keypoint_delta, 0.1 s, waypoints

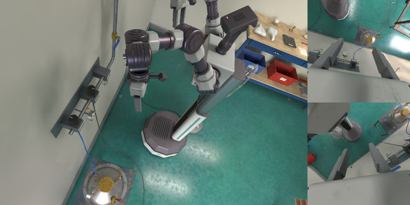R 262 548 814, 23 94 -26, -66 -5 -75, 55. L 91 608 370, 21 97 -9, -19 -5 -98, 84. Camera 2075, 20 84 50, 97 -23 0

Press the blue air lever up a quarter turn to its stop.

R456536516497460396550471486 L451534522543473488548485441
